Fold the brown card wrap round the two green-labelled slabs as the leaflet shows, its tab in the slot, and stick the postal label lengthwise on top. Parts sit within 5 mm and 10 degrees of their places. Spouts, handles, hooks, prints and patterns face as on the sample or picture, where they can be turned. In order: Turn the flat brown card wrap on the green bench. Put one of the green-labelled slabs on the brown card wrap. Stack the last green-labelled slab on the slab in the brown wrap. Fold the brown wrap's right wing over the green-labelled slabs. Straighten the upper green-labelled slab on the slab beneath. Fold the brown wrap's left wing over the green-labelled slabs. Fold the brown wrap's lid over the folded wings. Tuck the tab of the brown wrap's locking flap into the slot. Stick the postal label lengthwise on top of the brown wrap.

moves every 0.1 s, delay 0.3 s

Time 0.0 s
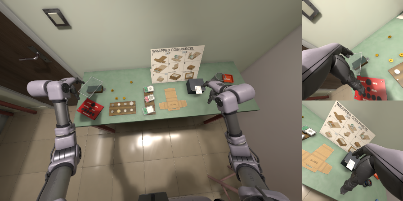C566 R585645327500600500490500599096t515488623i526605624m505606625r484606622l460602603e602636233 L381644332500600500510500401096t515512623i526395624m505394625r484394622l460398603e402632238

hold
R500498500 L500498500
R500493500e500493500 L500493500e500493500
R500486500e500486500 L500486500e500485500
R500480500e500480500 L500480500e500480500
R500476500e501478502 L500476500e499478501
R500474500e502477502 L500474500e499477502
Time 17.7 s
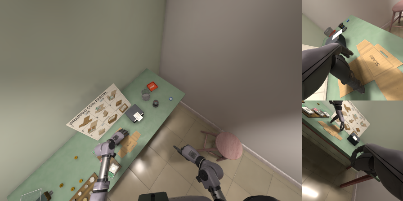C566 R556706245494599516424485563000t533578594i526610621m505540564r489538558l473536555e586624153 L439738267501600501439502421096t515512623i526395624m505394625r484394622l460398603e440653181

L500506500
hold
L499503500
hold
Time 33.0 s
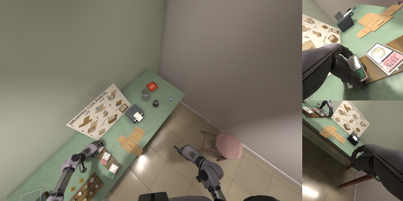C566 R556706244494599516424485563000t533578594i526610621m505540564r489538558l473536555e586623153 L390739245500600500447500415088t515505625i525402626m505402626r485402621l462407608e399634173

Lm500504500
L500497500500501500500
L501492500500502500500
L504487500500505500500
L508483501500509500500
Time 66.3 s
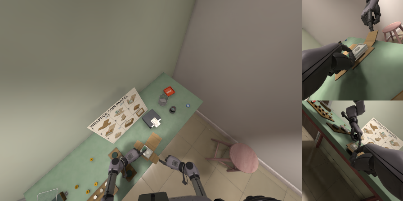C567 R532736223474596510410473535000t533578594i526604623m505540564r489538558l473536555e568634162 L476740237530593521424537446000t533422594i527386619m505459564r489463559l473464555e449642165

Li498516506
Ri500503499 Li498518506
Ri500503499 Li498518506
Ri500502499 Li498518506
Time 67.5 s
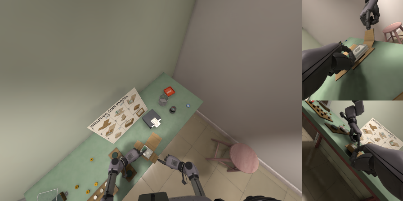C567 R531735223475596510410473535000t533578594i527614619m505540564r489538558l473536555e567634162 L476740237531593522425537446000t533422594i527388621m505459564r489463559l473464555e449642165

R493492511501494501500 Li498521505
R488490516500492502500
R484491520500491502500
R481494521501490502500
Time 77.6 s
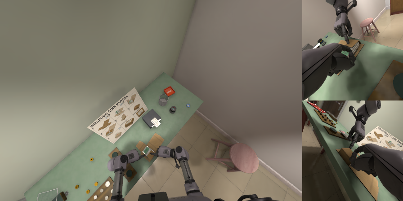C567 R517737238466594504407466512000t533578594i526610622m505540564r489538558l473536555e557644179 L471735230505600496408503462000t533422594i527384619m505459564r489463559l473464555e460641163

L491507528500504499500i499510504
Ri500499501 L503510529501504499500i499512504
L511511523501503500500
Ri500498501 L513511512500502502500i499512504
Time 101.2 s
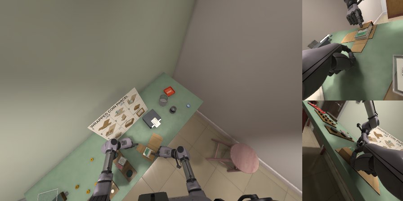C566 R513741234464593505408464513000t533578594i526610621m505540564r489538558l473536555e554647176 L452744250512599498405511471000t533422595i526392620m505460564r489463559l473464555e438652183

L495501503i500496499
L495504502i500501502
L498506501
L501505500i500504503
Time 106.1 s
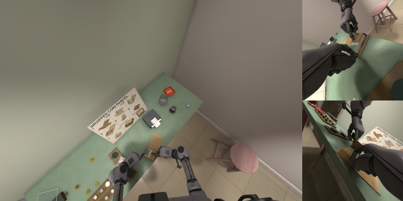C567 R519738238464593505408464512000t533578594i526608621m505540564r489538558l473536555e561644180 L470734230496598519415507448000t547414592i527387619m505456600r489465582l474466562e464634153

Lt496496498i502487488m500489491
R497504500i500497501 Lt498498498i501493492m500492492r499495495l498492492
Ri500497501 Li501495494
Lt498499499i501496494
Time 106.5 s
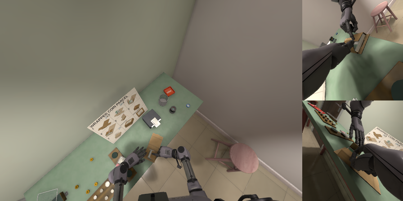C567 R519738238464593505408463512000t533578594i526609622m505540564r489538558l473536555e561644180 L471734230497598519415507448026t557398576i530359600m505353609r480359601l457383590e465634153

L500501500500500500500t496498500i500498497
L501503496500497499500t498499500
L503506492500494497500t499499500i500501500
L506510486499491495500t501500500
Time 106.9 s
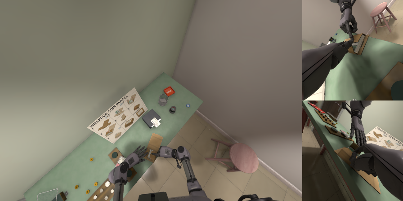C567 R519738238464593505408464512000t533578594i526610622m505540564r489538558l473536555e560644180 L471734230497598518414507449031t555396574i531354594m505347602r480356598l456378585e464634153

L509512483499488494500t501500500i500501501
L511513481499488494500t503501500i500499497
L511511482499489494500t501500500i500502501
L512510484499491493500i500498496
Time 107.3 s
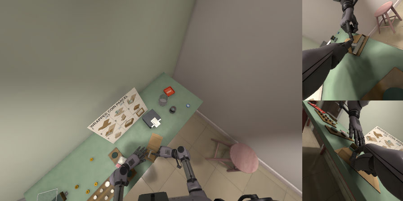C567 R519738238464593505408464512000t533578594i527611621m505540564r489538558l473536555e560644180 L473737226501598518421512440029t554395574i530356596m505347602r480356598l456378585e464632151

L513508486499494493500t501501500i500501500
L513507489498495494500t501500500i500497494
L513505491498496494500t499500500i500497494
L512504492499496495500t499500500i500498495
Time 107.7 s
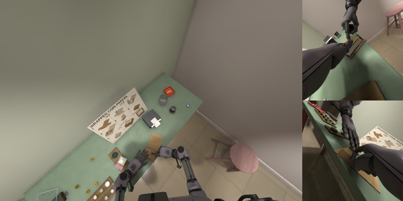C567 R519738238464593505407464512000t533578594i527611621m505540564r489538558l473536555e560644180 L479741219508598517433518428029t556396574i530357598m505347602r480356598l456378585e463631150

L510503493499496497500i500500499
L507503494500497499500
L503505496501498502500m500502502
R497502499i500495501 L499507498502499505500i500500501
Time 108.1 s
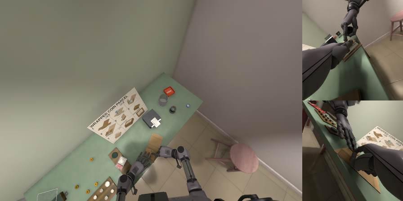C567 R519738238464593505407464512000t533578594i527611621m505540564r489538558l473536555e560644180 L484743215515598516440522423031t555396574i530356596m505346601r480356598l456378585e464631150

R498499499 L499508498502499506500
R500491498 L498507497501499505500i500501502m500504504
R503484498 Li500502503m500504505
R504485498i500501500 Li499504504m500504505r500503504
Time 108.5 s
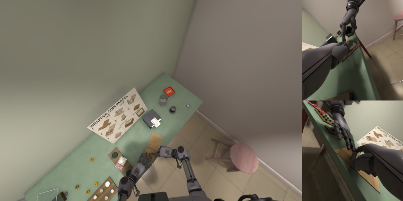C567 R519738238465593505407464512000t533578594i526610621m505540564r489538558l473536555e560644180 L485745214511597520442523422032t555396574i531355595m505344598r480354595l456378585e464631150

R504489499i500503499 Li499504505r500504505
R503494499i500503499 Li499505505m500505507
Lm500506507
Ri500501500 Li499505506m500508509r501504505
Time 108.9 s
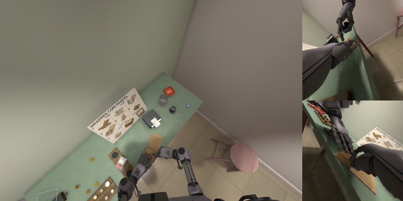C567 R520733237466594505407466513000t533578594i526607622m505540564r489538558l473536555e561642175 L485745214510597522442523422033t555396574i531354594m505343597r480353595l456378585e464631150

Li499504505m500508509r501504505
Lm500508509
Li499505506m500509510r501505505
Li499506506
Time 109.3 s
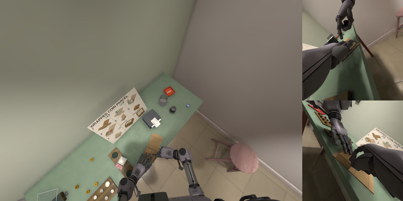C567 R521732237466594505407466513000t533578594i526610621m505540564r489538558l473536555e561642175 L485745214510597522442524422032t555396574i531355595m505344599r480354596l456378585e464631150

R499500499 Li499506507m500509510r500504504
L498506497m500509510r500504504
Lm500510510
hold
Li499506506m500510510r500504504
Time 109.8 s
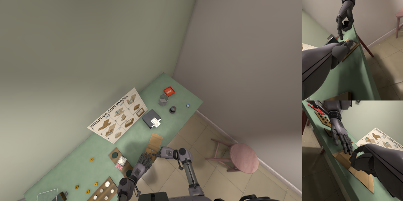C567 R520732237466594505407466513000t533578594i526610621m505540564r489538558l473536555e561642175 L485745214510597523442524422031t555396574i530356596m505345600r480355597l456378585e464631149

R501504500 Lm500510510r500504505
R504510500500499500500
R506514501 L498505497496500502500m500510511r500503504
R506515500500499500500 L498504498495501500500
R504512500 L499502499494501498500i499505506r500503503
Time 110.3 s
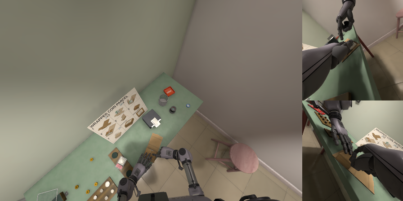C567 R521733237466594505407466512000t533578594i526610621m505540564r489538558l473536555e561642176 L485744215510597523442525422030t555396574i530357597m505346601r480356598l456378585e464631149

R502507499 L500500500494501497500i499505506
R502504499 L500500500495501498500i499504504m500508508
R503502499 L499501500496501499500m500508508r500501501
R504502498 Li500502502m500508508
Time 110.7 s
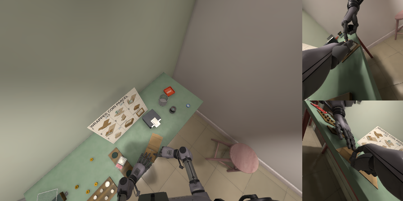C567 R523738237466594504407465511000t533578594i527612621m505540564r489538558l473536555e563644180 L486743215514597520442525422028t555396574i530359600m505348604r480357600l456378585e464631150

R504501497i499495502 Li500501501m500508507r500500499
R504501498 L500503499498500502500i500500501r500499499
R504501498i499493503 L499504498499499503500i500499500m500507506r500499499
Ri499492503 L499506498500499504500i500498497m500505505r500498499
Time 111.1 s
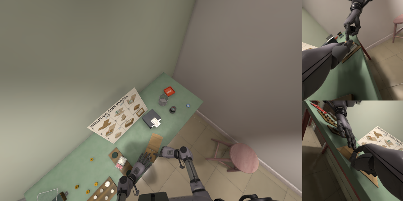C567 R524739237465594504407465511000t533578594i527614620m505540564r489538558l473536555e565644180 L486743215517597518442524422026t555396574i530361602m505349605r480358600l456378585e464631150

R502501498500499499500i499491503 L498509497501499507500i500498497m500504504r500499498
R500499499 L498509497501498507500i500499498m500505505
R500495499i499490503 Li500500499m500506506r500498498
R504489498i499491503 Li500500499r500499499
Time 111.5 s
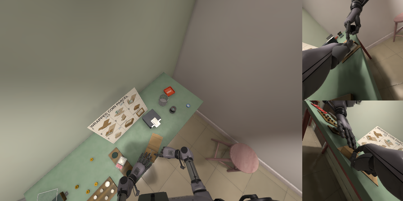C567 R525739237465594504407465512000t533578594i527614620m505540564r489538558l473536555e565644180 L486744215514597520442524422028t555396574i530359600m505348603r480355598l456378585e464631150

R510482499i499493503 L499506498497500503500i500500499r500499499
R511483499i500501500 Li500501499r500499499
R506491500i501505498 Li500501500r500499498
R502498500i501506498 Li499504503r500498498
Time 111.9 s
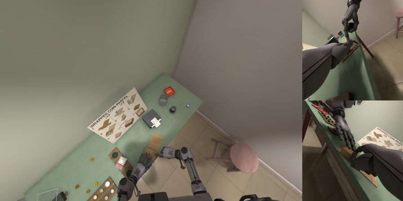C567 R526735236466594504407466511000t533578594i526605623m505540564r489538558l473536555e567642176 L485744215511597522442524422030t555396574i530357597m505346601r480355597l456378585e464631149

Li500502499m500508508
Li500501498
Lm500508509r500501501
Li500498496
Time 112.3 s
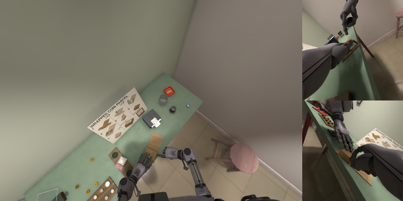C567 R529732236466594504407466511000t533578594i526609621m505540564r489538558l473536555e569641175 L485744215510597522442524422030t555396574i530356597m505346601r480354596l456378585e464631149

Li500501501m500509510r500502502
L499504499m500510511r500501501
Li500502504r500501501
Li500502504m500511511r500502502
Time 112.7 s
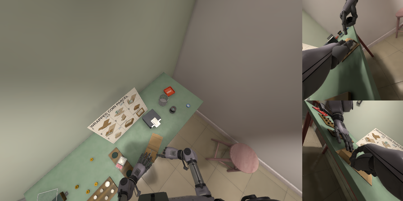C567 R528732236466594504407466511000t533578594i526610621m505540564r489538558l473536555e569641175 L485745214510597522442524422032t555396574i531355592m505345600r480354596l456378585e464631150

hold
Li500502503m500511511r500502502
R501500497500501499500 Li500502503m500511511
R505501490499504494500
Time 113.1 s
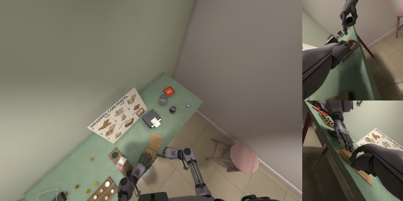C567 R528732236466594504407466511000t533578594i526610621m505540564r489538558l473536555e569641175 L485744215510597522442524422031t555396574i530356595m505345600r480355597l456378585e464631150

R509502482498506490500 Li500501502m500511512r500501502
R511506478498507488500 Li500503503
R508511481498506490500 Li500503503m500512512
R502518487499503494500 Lm500511511r500502502
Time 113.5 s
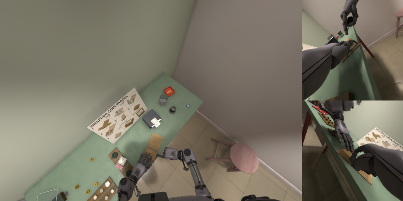C567 R530732234472596504405471515000t533578594i526610621m505540564r489538558l473536555e567639170 L485744215510597523442524422030t555396574i530356596m505346601r480355597l456378585e464631149

R497521494500501498500 Li500502503r500502502
R494516498 Lm500511511
R493509501 Li499503504m500512511r500501500
R494503502
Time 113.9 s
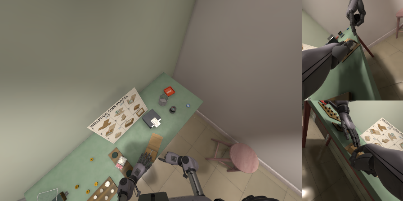C567 R533738227483598504404483521000t533578594i526610621m505540564r489538558l473536555e564638167 L485744215510597523442524422030t555396574i530357596m505346602r480356598l456378585e464631149

R493501503
R492500502500501500500 L497506499r500502502
R491500502500502500500 L494507500496502503500
R490500500500503500500 L490507502496503503500
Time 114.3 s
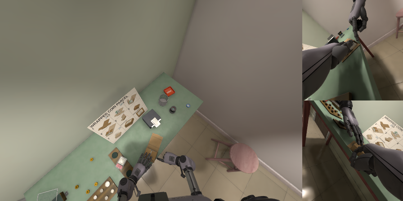C567 R530741227483598504404482522000t533578594i526610621m505540564r489538558l473536555e561639169 L485744215510597523442524422030t555396574i530357597m505347602r480356598l456378585e464631149

R488500500500504500500i500504499 L487507503497504503500m500512512
R488500498500505500500i501505498 L486507503497505503500
R490500498500505500500 L487507503496505503500
R489501498500505500500 L487507503496505503500r500501502
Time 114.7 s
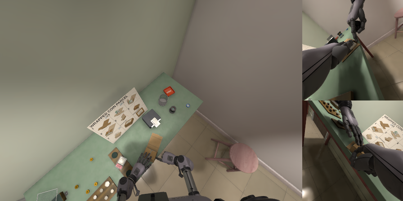C567 R527741228483598504405482525000t533578594i526606623m505540564r489538558l473536555e557638169 L483744216511597522440524424030t555396574i530357597m505346601r480356598l456378585e462632150

R489500498500505500500i501507497 L487507504496504503500
R492500497500504500500i501508497 L488506503496504503500r500501501
R498498497500503499500 L491506502496503503500r500499500
R506494497 Lm500512512
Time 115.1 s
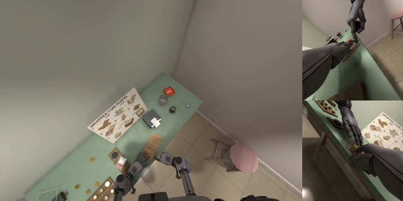C567 R523741227483598506407482531000t533578594i526606623m505540564r489538558l473536555e554637167 L479744218512597522435525429030t555396574i530356596m505346601r480356598l456378585e457634152

R512490498i501506498
R514488500i500499500 L498506498m500513513r500499499
R511489502i500496501 Lr501500500
R506493501i500496502 Li499504504r500500499
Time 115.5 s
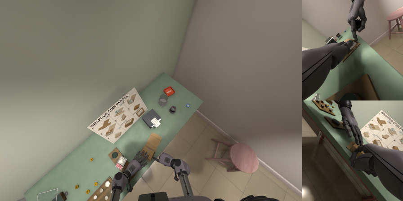C567 R524740226484599506408483535000t533578594i527614620m505540564r489538558l473536555e555635164 L476744219513597521432525431030t555396574i530356596m505346601r480355597l456378585e456634152

Lr500500499
Lr500501500
Li499504505
R499500501500499502500 Lm500514513
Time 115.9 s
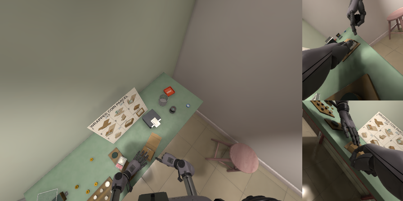C567 R528736226484599506408483535000t533578594i527611621m505540564r489538558l473536555e557634162 L476744219513597521432525431030t555396574i530356596m505346601r480355597l456378585e456634152

R499499505501495505500 L499504499496500502500
R498497509503491509500 L500502500495500500500m500514514
R496496512503489511500 L500500501495500500500
R493496514503490511500 L501500501495500500500
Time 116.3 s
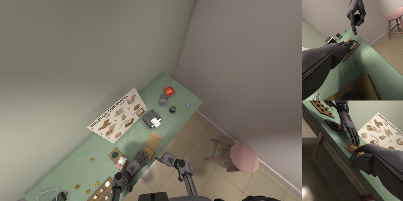C567 R527736227481598506407480532000t533578594i526610622m505540564r489538558l473536555e559635164 L476744219514597521432525431030t555396574i530357597m505347602r480356597l456378585e456634152

R487498516502494507500 L502501500496500500500i500503502m500512511
R482501515 L502502499i500502502m500512510
R482506513 L502503498497500501500i500501500m500511510
R487510510 L502504497497501501500i500498498m500509508
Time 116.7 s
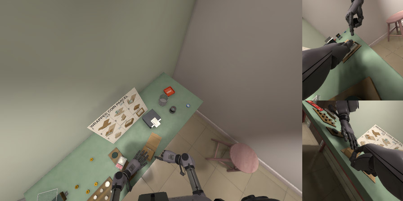C567 R523734233467594507408466518000t533578594i526610622m505540564r489538558l473536555e563640172 L477743220517597518433525430026t555396574i530360601m505350606r480356597l456378585e456634152

R494511506 L502504497497501501500i500499499m500506505
R500509501 L501504498i500498498m500505504
R504505498i500500499 Li500498498
R504503498i500498500 L500503499497501501500
